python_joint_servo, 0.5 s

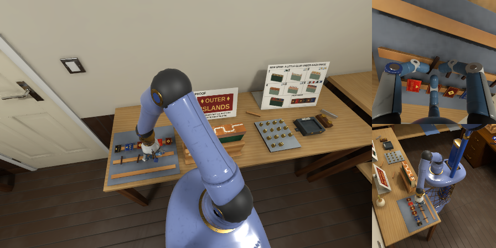R joints -28 42 12 116 -18 22 -23, 384 258 832, 0 3 -100, 24 97 3, 20, tips 0 -19 133, 16 9 133, -15 9 133. Torso joints 582. Base. Head -10 54. Camera 12 138 1596, 58 -10 -81, -18 -98 0
arm.servo_j([-0.485, 0.741, 0.207, 2.020, -0.309, 0.390, -0.401])
arm.gripper.move(0.020)
arm.move_thumb(0.000, -0.019, 0.133)
arm.move_index(0.016, 0.009, 0.133)
arm.move_middle(-0.015, 0.009, 0.133)
torso.move(0.582)
base.move(0.000, 0.000, 0.000)
head.move(-0.176, 0.941)

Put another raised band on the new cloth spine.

arm.servo_j([-0.498, 0.785, 0.188, 2.005, -0.315, 0.360, -0.389])
arm.move_thumb(0.000, -0.019, 0.132)
